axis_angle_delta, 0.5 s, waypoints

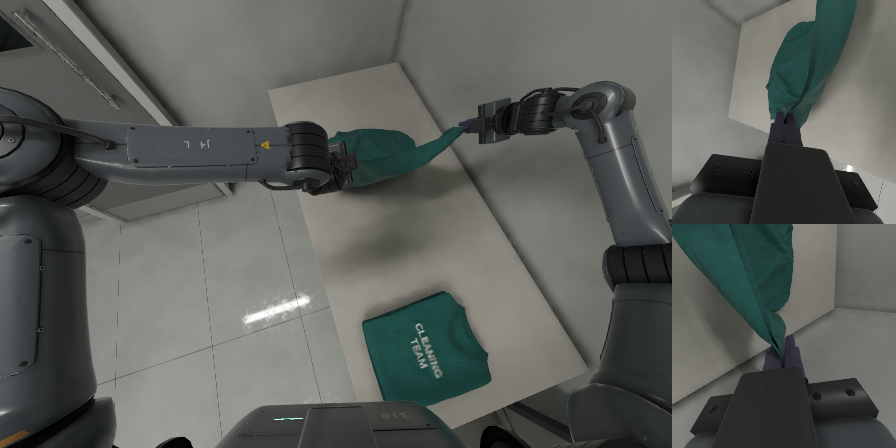R 705 -393 361, 62 17 -77, 73 22 64, 7. L 590 -38 372, 68 -25 -69, -74 -22 -64, 3. Base. Camera 216 -2 865, 36 -1 -93, -3 -100 0

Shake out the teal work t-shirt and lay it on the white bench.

right position: 1.2 0.4 -0.1; rotation: 0.97 0.23 0.07 0.5; gripper: 0.5
left position: 1.1 0.4 0.0; gripper: 0.1
base: -1.1 -0.3 0.0
